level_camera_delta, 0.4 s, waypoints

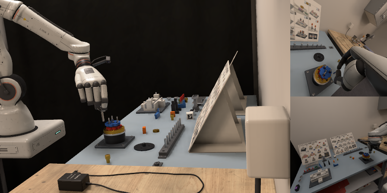R -192 291 1276, 8 99 -12, 35 -14 -93, 0, tips 24 54 155, 27 77 157, 9 64 89, -15 61 79, -31 59 72. Base. Camera 424, -2 19 98, 100 9 0

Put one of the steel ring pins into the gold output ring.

R497526502501504504500t501509495i501492495r499501500l501500500 B500500500
